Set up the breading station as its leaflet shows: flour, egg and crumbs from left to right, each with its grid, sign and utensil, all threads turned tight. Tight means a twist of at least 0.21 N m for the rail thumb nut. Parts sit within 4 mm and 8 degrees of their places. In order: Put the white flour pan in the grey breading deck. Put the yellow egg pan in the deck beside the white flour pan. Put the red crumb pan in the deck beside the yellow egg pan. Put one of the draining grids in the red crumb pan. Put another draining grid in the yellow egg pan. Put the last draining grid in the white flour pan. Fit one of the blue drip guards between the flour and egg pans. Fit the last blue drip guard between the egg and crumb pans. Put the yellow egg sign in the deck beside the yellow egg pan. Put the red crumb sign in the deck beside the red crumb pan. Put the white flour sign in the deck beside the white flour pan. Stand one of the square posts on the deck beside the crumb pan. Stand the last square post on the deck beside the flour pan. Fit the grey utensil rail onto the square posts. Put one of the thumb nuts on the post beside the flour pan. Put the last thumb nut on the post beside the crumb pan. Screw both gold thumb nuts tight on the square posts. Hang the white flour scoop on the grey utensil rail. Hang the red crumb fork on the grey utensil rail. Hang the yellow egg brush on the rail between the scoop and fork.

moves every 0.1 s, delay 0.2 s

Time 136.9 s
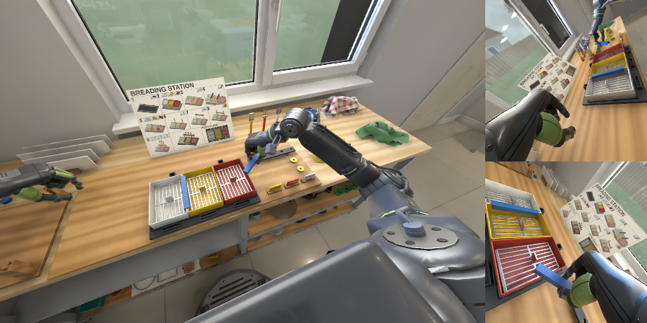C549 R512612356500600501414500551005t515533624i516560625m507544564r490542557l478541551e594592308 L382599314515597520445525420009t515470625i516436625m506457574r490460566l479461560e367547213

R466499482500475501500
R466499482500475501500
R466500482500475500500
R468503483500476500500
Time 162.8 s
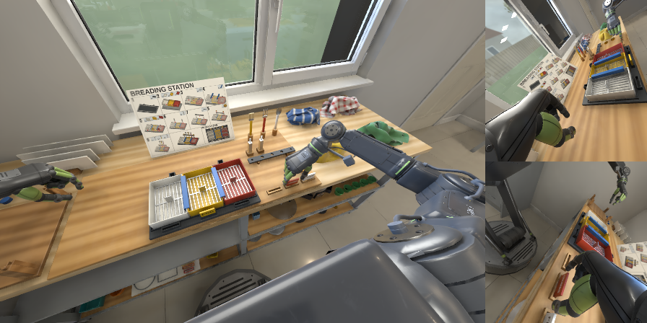C549 R552629344500600500406500466043t515507624i515586626m506544574r490540566l479539560e614578294 L381599314515597520445525420009t515470625i516436625m506457574r490460566l479461560e367547213

Rt500504500i500496500
Ri500496500
Rt500503500i500496500
Rt500503500i500495500
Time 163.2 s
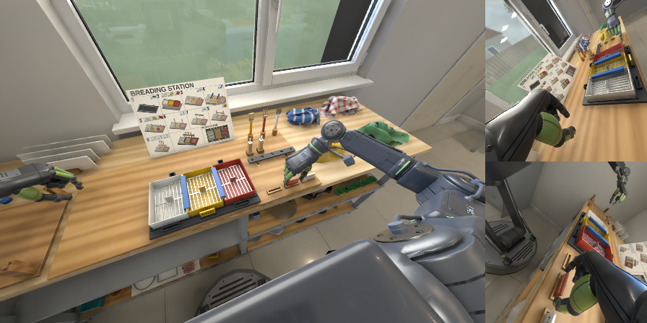C549 R552629344500600500406500466035t515513624i515582626m506544574r490540566l479539560e614578293 L381599314515597520445525420009t515470625i516436625m506457574r490460566l479461560e367547213

Rt500504500i500495500
Rt500502500
Rt501509499i501490499m500500498r500500498l500500498
Rt501515497i501484497m500500497r500500497
Rt501517497i502483496m500500497r500500497l501500497
R501495499t501519497i502481496m500500497r500500497
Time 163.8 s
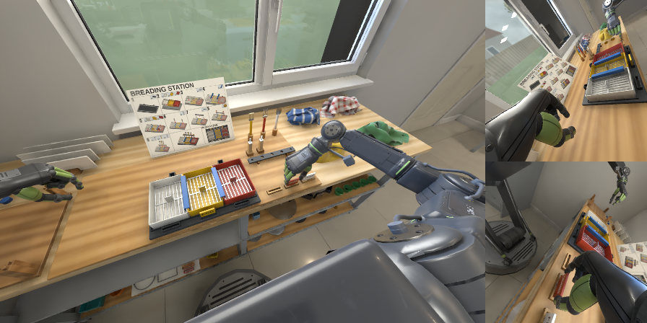C549 R552629344500600500406500466030t515516625i515577626m506544574r490540565l479539559e614578294 L381599314515597520445525420009t515470625i516436625m506457574r490460566l479461560e367547213

R501487499m500500497r500500497l501501497
R499477499m500500497r500500497
R496469497m500500497r500500497l500500498
R487464493m500500497r500500497l500500498
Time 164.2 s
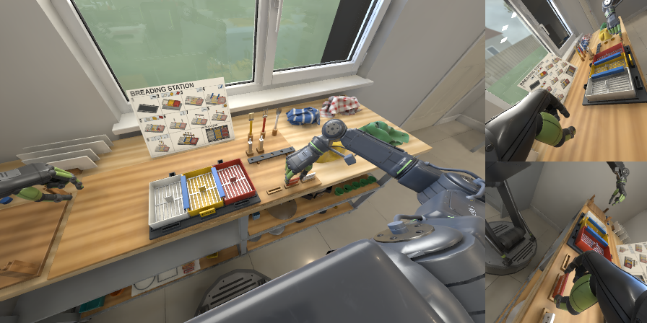C549 R552626343500600500406500466028t515517624i515576625m506544570r490540561l479540556e615577293 L381599314515597520445525420009t515470625i516436625m506457574r490460566l479461560e367547213

R473464488
R461471482m500500497r499501498l500501498
R454481479
R451489477500500500500
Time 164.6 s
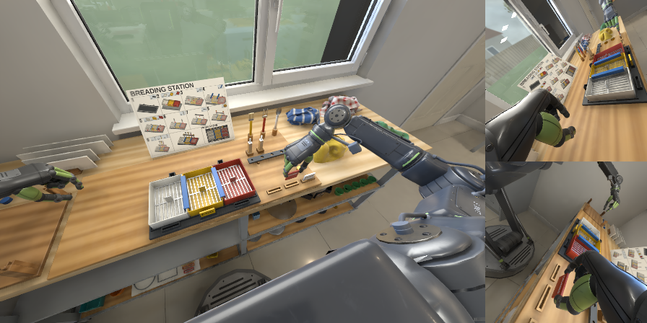C549 R546612341500600500406500466028t515517625i515576625m506544566r491540558l479540553e614575296 L381599314515597520445525420009t515470625i516436625m506457574r490460566l479461560e367547213

R449495476m500501498r500501499l500501499
R450501476
R451506476
R457512479r500502499
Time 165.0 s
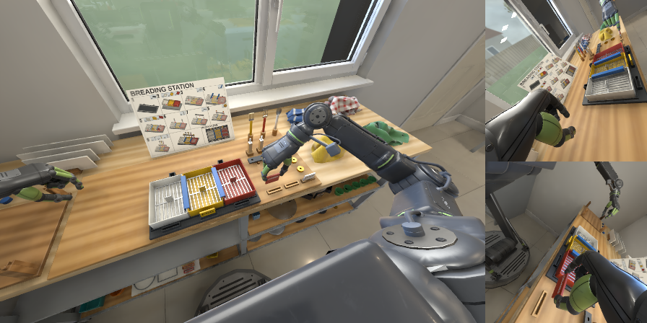C549 R525607332501600501406501466029t515517625i515576625m506544563r490541557l478541552e605582304 L381599314515597520445525420009t515470625i516436625m506457574r490460566l479461560e367547213

R465518483
R476521488
R487521493
R496516497
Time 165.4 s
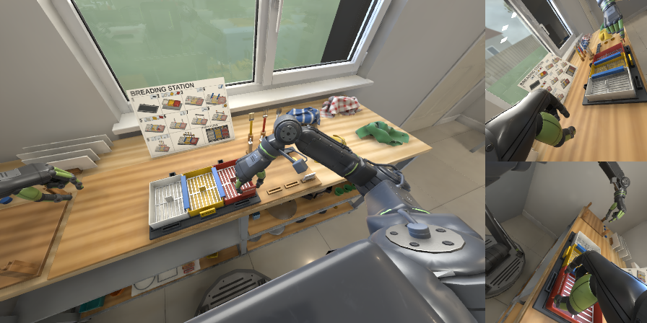C549 R505612324501600501406501466029t515517625i515576625m506545562r490543556l478542551e592591311 L382599314515597520445525420009t515470625i516436625m506457574r490460566l479461560e368547213

R500507499
R501501499
hold
hold
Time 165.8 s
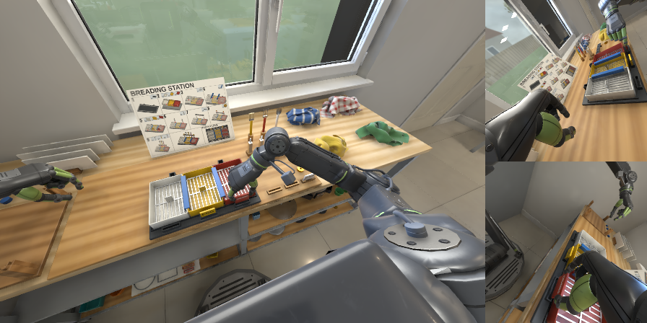C549 R501619322501600501406501466029t515517625i515576625m506545562r490543555l478542551e589595309 L382599314515597520445525420009t515470625i516436625m506457574r490460566l479461560e367547213

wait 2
R502500500
hold
R502499500
hold
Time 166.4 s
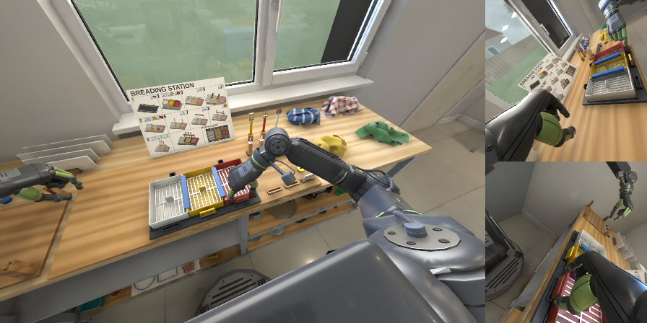C549 R502620322501600501406501466029t515517625i515576625m506545562r490543555l478542551e589595309 L382599314515597520445525420009t515470625i516436625m506457574r490460566l479461560e367547213

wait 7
R501500499500500501500
R502501499499500503500
R503502500498501505500
R503503500498501506500
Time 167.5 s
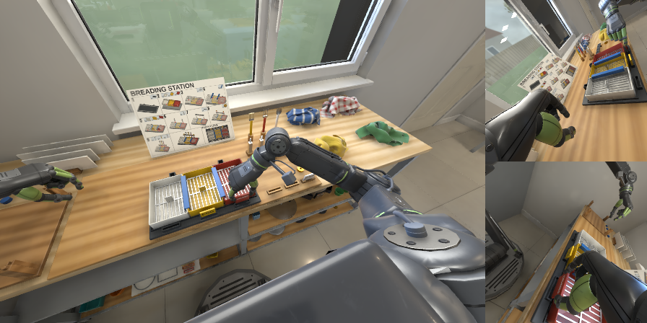C549 R502620322500600501406501466029t515517625i515576625m506545562r490543555l478542551e590595309 L382599314515597520445525420009t515470625i516436625m506457574r490460566l479461560e368547213

R503502500499501505500
R502502500499500504500
R501502499
R501503499
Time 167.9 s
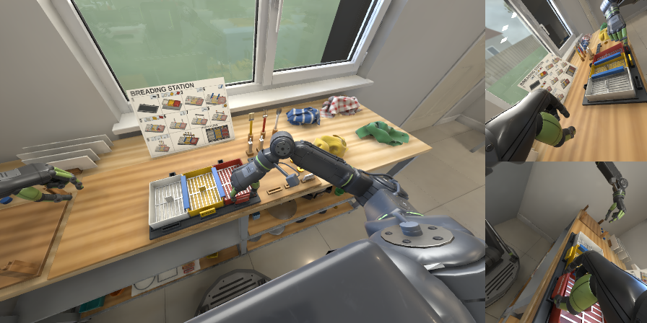C549 R502621322493600498406493468029t515517625i515576625m506545562r490543555l478542551e593596306 L382599314515597520445525420009t515470625i516436625m506457574r490460566l479461560e367547213

R501504500
R501504500
R502502500
R504500500
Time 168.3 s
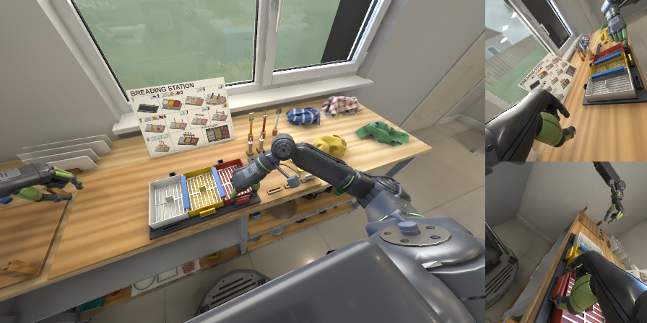C549 R502623322491600498406491467029t515517625i515576625m506545562r490543555l478542551e594596305 L381599314515597520445525420009t515470625i516436625m506457574r490460566l479461560e367547213

R502501500501500497500
R499503499503500494500
R498504498503500493500
R499503498502500495500
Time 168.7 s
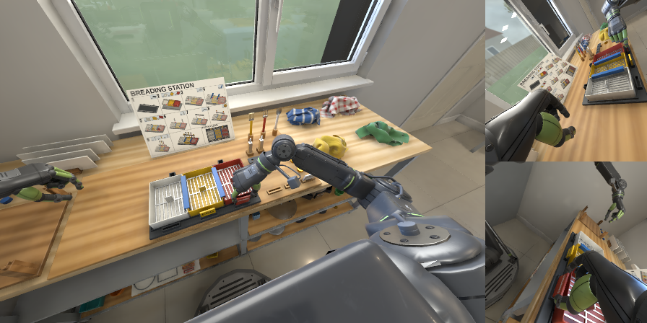C549 R503624323493600498406492467029t515517625i515577625m506545562r490543555l478542551e594596305 L382599314515597520445525420009t515470625i516436625m506457574r490460566l479461560e367547213

R499503499501500497500
R500503499
R501501499
R501501499
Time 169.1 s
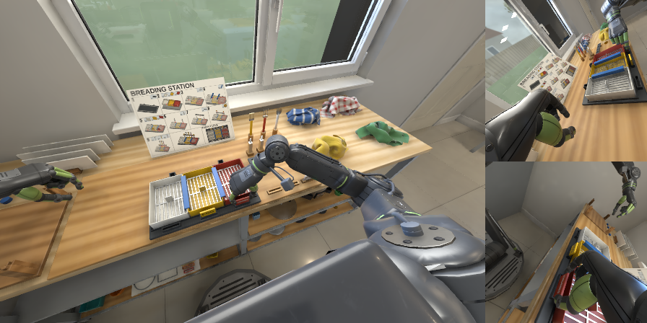C549 R502626322501600501406501467029t515517625i515576625m506545562r490543555l478542551e591597307 L382599314515597520445525420009t515470625i516436625m506457574r490460566l479461560e368547213

hold
hold
R501499500
hold
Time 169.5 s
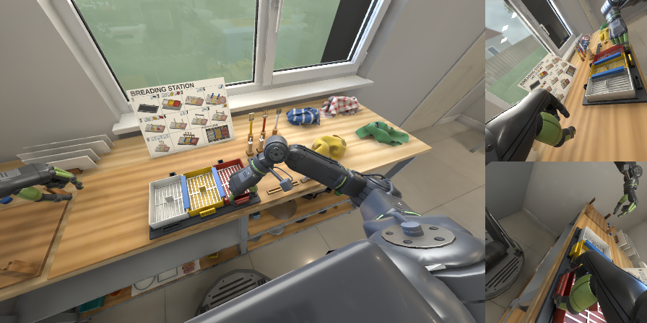C549 R502626322501600501406501467029t515517625i515576625m506545562r490543555l478542551e590597307 L381599314515597520445525420009t515470625i516436625m506457574r490460566l479461560e367547213

hold
hold
R501500499t500512498i501488498
Rt500503500i500497500
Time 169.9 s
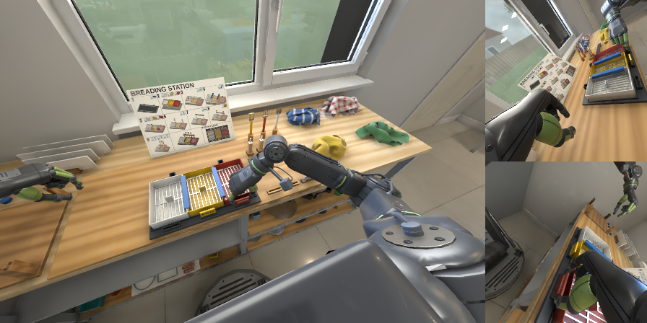C549 R502626322501600501406501467029t515517625i515576625m506545562r490543555l478542551e590597307 L382599314515597520445525420009t515470625i516436625m506457574r490460566l479461560e368547213

R501501499t500498500i500502500
Rt500497500i500504500
Rt500494500i500506500m500500501r500499501l500500501
Rt500491500i500509500m500499505r500498504l501498503
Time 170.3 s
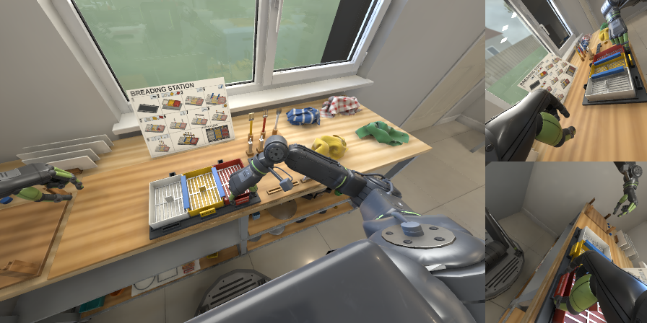C549 R502626322501600501406501467031t515515625i515578626m506545562r490543555l478542551e590597307 L382599314515597520445525420009t515470625i516436625m506457574r490460566l479461560e367547213

Rt500493500i500506500m500498507l500499503
Rm500498508r500499506l501498505
Rt500499500m500500506l500499503
Rm500501504r500500502l500500503
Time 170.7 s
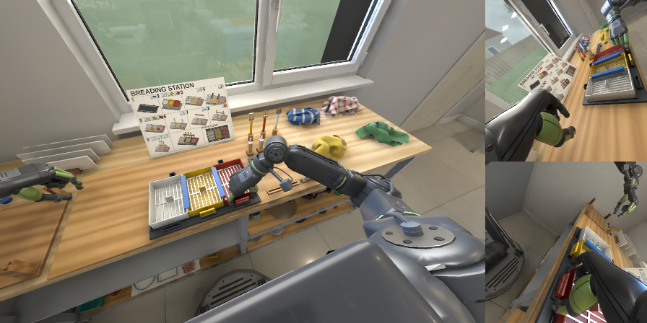C549 R502626322501600501406501467043t515507625i515587626m506544567r490541559l478540554e590597307 L382599314515597520445525420009t515470625i516436625m506457574r490460566l479461560e367547213

Rr500500502l500500502
Rm500500501r500500502
R502495500m500500501
R503482500r500500502l501500501
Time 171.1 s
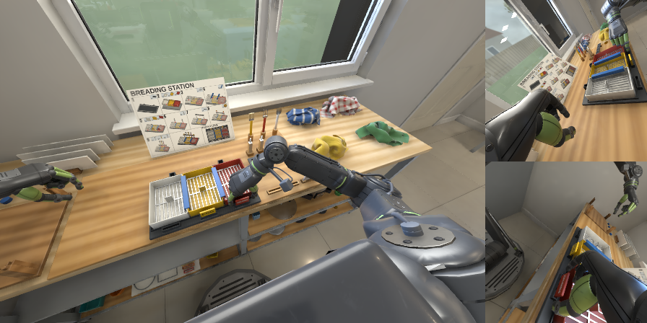C549 R502626322501600501406501467044t515506625i515587626m506544573r490541563l478540558e590597307 L382599314515597520445525420009t515470625i516436625m506457574r490460566l479461560e367547213

R509471503
R525471510r500499501
R541477517
R551486521
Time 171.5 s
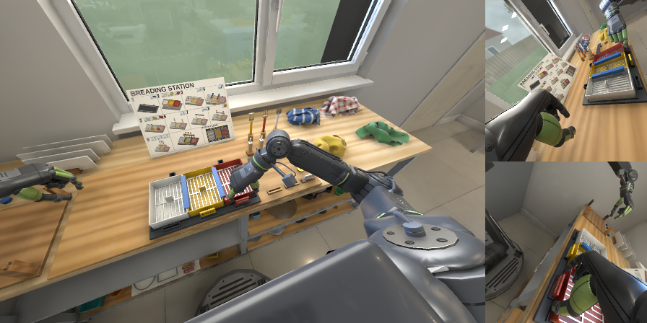C549 R503620323501600501406501467044t515506625i515587626m506544574r490541566l479539559e591594308 L382599314515597520445525420009t515470625i516436625m506457574r490460566l479461560e368547213

R555492523
R555497523
R555499523
R555500524
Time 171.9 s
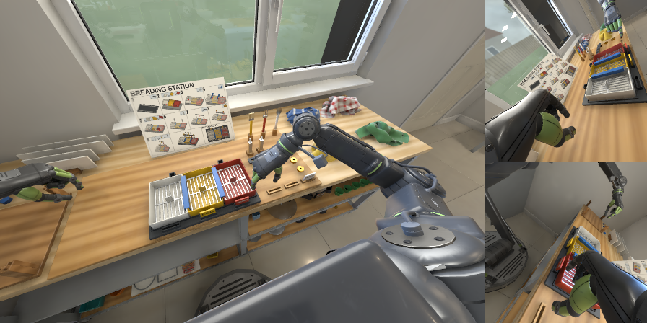C549 R523612331500600501406501467044t515506625i515587626m506544574r490540566l479539559e605583303 L382599314515597520445525420009t515470625i516436625m506457574r490460566l479461560e367547213

R554500523
R555502522
R552506521
R545510518500499500500
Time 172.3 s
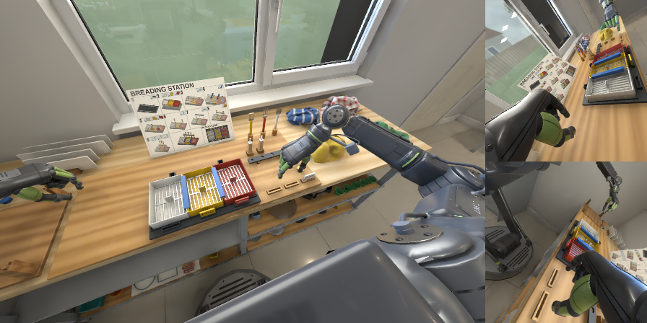C549 R547612341500600501406500467044t515506625i515587626m506544574r490540566l479539559e615573295 L381599314515597520445525420009t515470625i516436625m506457574r490460566l479461560e367547213

R537515515
R523518509
R512518504
R505510501500500499500
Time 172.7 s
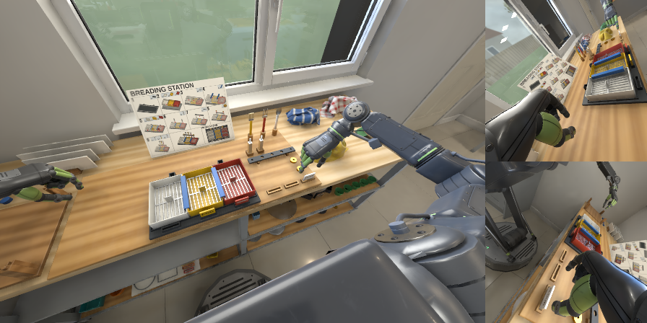C549 R567616349499600500406499466044t515506625i515587626m506544574r490540566l479539559e618570293 L381599314515597520445525420009t515470625i516436625m506457574r490460566l479461560e367547213

hold
hold
hold
hold
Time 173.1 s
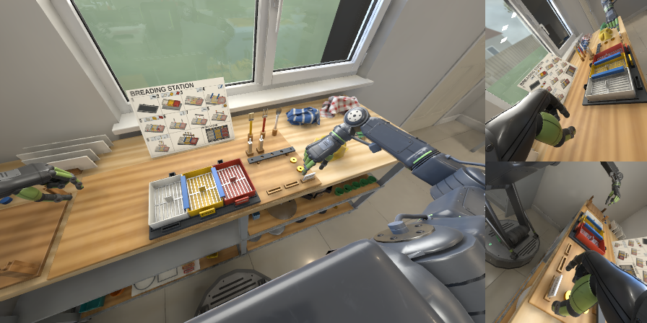C549 R571622350499600500406499466044t515506625i515587626m506544574r490540566l479539559e617572293 L381599314515597520445525420009t515470625i516436625m506457574r490460566l479461560e367547213

R500499499
R499499499
hold
hold
hold
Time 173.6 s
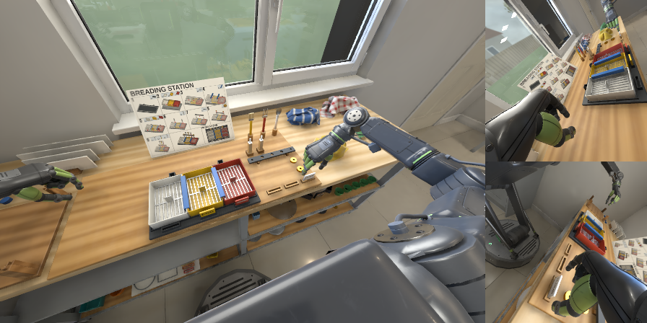C549 R570622350500600500406500466044t515506625i515587626m506544574r490540566l479539559e617572293 L381599314515597520445525420009t515470625i516436625m506457574r490460566l479461560e367547213

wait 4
Rt500499500
R500503498t500501500i500498500
R500508498500500499500t501507500i501492500m500500498r500500498l500500499
R501510498t500502500i500498500m499500500r499500500l500499500
R501510499t500499500i500503500m500500501r500500501l500500501
R500508499m500500501l500500501
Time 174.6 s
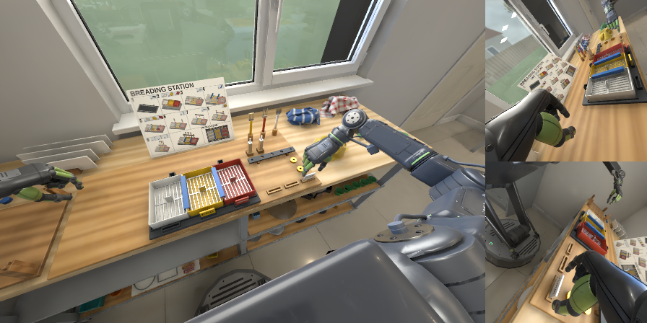C549 R570624350501600500406501466038t515510625i515582626m506544573r490540565l479539559e617572293 L381599314515597520445525420009t515470625i516436625m506457574r490460566l479461560e367547213

R500506499i500502500
R500504499
R500502499
hold
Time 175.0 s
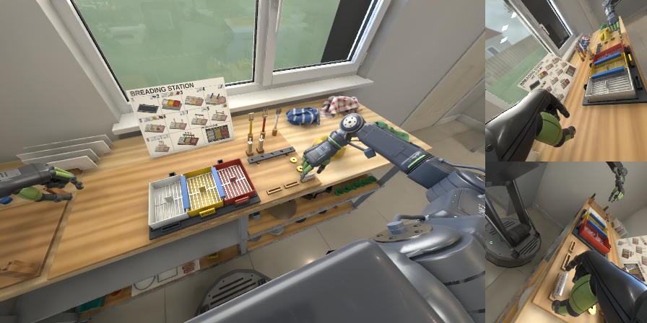C549 R570628350500600500406500466043t515507625i515586626m506544574r490540566l479539560e616574292 L381599314515597520445525420009t515470625i516436625m506457574r490460566l479461560e367547213

hold
Rt500504500i500496500
hold
Ri500496500
Rt500503500i500495500
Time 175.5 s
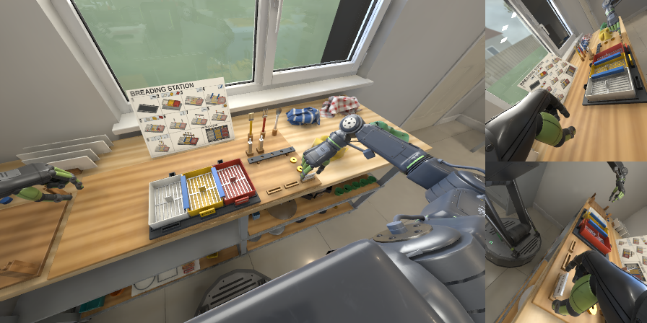C549 R570628350500600500406500466040t515509625i515584626m506544574r490540566l479539560e616574292 L381599314515597520445525420009t515470625i516436625m506457574r490460566l479461560e367547213

hold
Rt500503500i500495500
Rt500503500i500495500
Rt500504500i500498500
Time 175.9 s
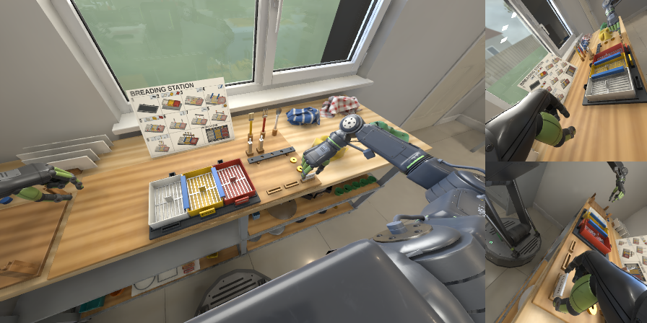C549 R570628350500600500406500466034t515513625i515579626m506544574r490540566l479539560e616574292 L381599314515597520445525420009t515470625i516436625m506457574r490460566l479461560e367547213

Rt500504500i500500499
Rt500503499i500495499
Rt501509498i501487498m500500497r500500498l500500498
Rt501515498i502481497r500500497l501500497
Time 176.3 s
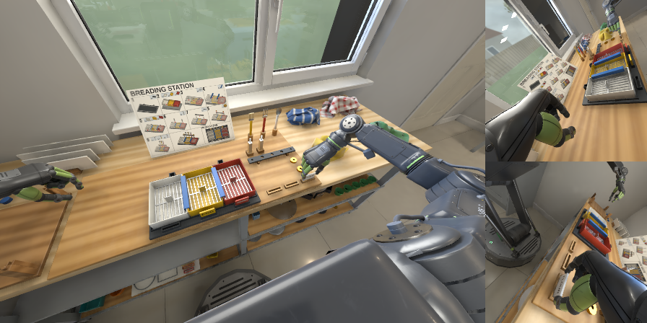C549 R570628350501600500406500466031t515515625i515578625m506544574r490540566l479539560e616574292 L381599314515597520445525420009t515470625i516436625m506457574r490460566l479461560e367547213

R500498499t501516498i502481497m500500497r500500497
R501490499t501517497m500500497r500500497l501501497
R500480499m500500497r500500497
R493470497m500500497r500500497l500500498
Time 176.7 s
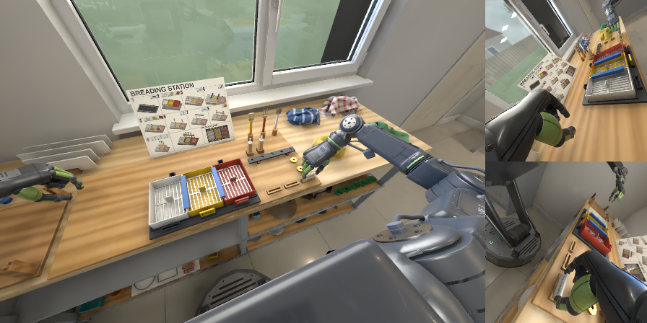C549 R570628350500600500406500466029t515515624i515575625m506544571r490540563l479539557e616574292 L381599314515597520445525420009t515470625i516436625m506457574r490460566l479461560e367547213

R483463493m500500497r500500497l500500498
R468465486
R454472480m500500497r500501497l500501498
R446480477499500501500
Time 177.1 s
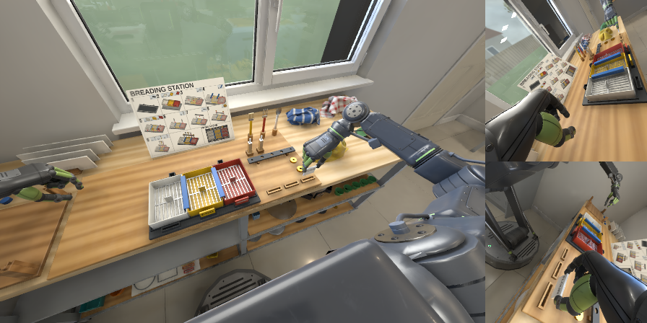C549 R565614348501600500406501466029t515516624i515575625m506544567r491540559l479540554e617570293 L381599314515597520445525420009t515470625i516436625m506457574r490460566l479461560e367547213

R443486477
R443492477m500501498r499501499l500501499e481519518
R443495476
R443497476
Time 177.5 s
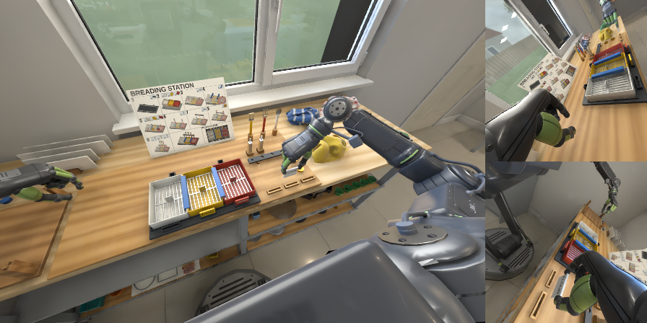C549 R541607339501600500406501466029t515516624i515575625m506544564r491541557l479541552e613575297 L381599314515597520445525420009t515470625i516436625m506457574r490460566l479461560e367547213

R444498476i502482496r500502499l500500499
R443499475
R443499475
R443499476
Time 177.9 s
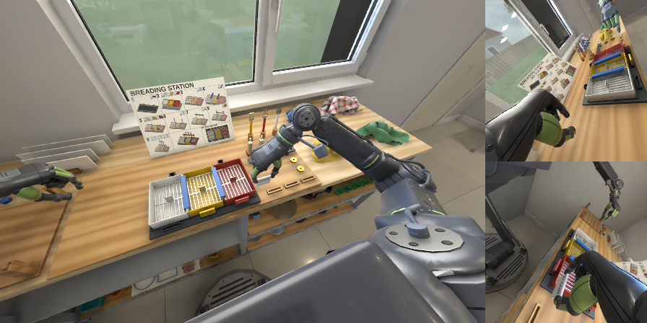C549 R516606329501600500406501466030t515516624i515575625m506545563r490542556l478542551e601584307 L381599314515597520445525420009t515470625i516436625m506457574r490460566l479461560e367547213

R443499476
R444499476
R444499476
R444500476
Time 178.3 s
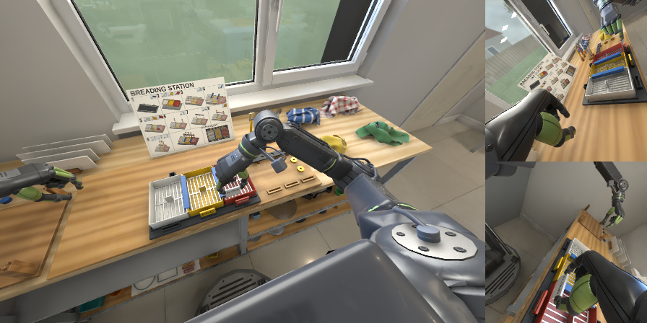C549 R491607320501600500406501467030t515515624i515575625m506545563r490543556l478542551e580592317 L382599314515597520445525420009t515470625i516436625m506457574r490460566l479461560e368547213

R444501476
R445504477
R447508478
R453514480
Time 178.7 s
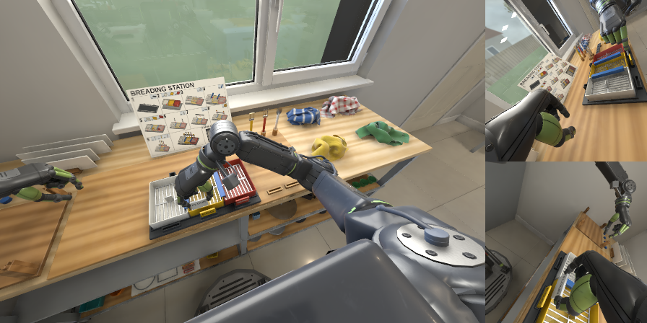C549 R465607310501600500406501467030t515515624i515575625m506545563r490543556l478542551e555594322 L382599314515597520445525420009t515470625i516436625m506457574r490460566l479461560e368547213

R462519484
R475523489
R489522495
R498514499
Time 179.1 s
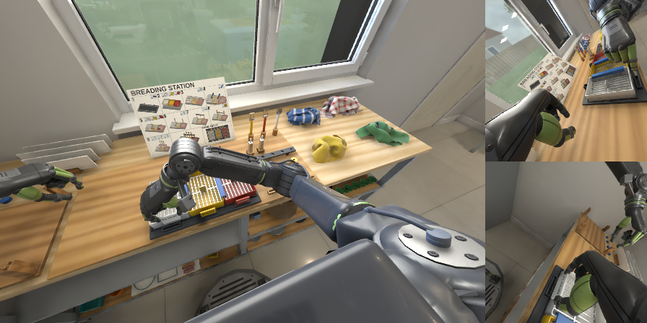C549 R446614302501600500406501467030t515515624i515575625m506545563r490543556l478542551e536596320 L382599314515597520445525420009t515470625i516436625m506457574r490460566l479461560e368547213

R501505500
hold
hold
hold
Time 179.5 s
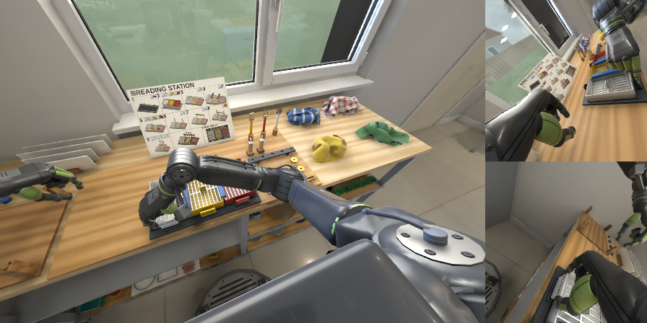C549 R444619302501600500406501467030t515515624i515575625m506545563r490543556l478542551e535599318 L382599314515597520445525420009t515470625i516436625m506457574r490460566l479461560e368547213

hold
hold
R502499500
hold
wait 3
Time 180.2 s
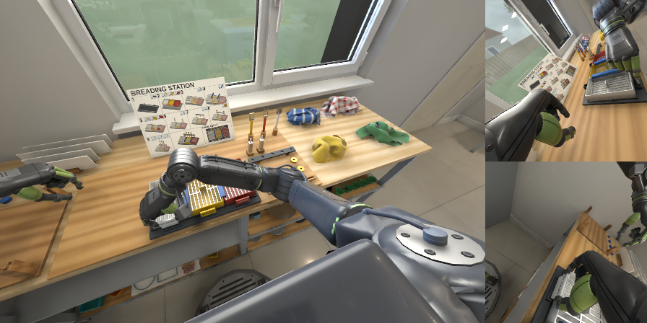C549 R444619302501600500406501467030t515515624i515575625m506545563r490543556l478542551e535599318 L382599314515597520445525420009t515470625i516436625m506457574r490460566l479461560e368547213

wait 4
R501499500500500501500
R502500500500500503500
R503501500499500505500
R503502500498500506500
R502502500498500505500
R502502500499500504500
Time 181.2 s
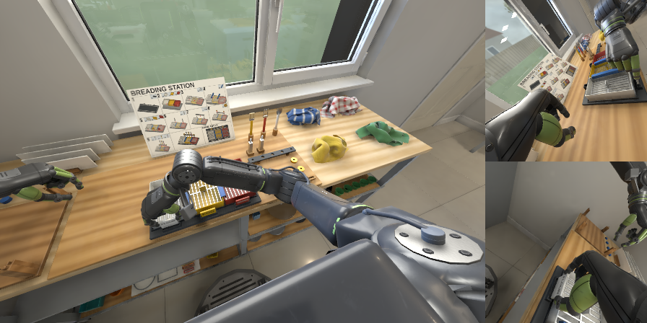C549 R444620302496600499406496467030t515515624i515575625m506545563r490543556l478542551e537600317 L382599314515597520445525420009t515470625i516436625m506457574r490460566l479461560e368547213

R501502500499500503500
R501502500
R501503499
R502503499
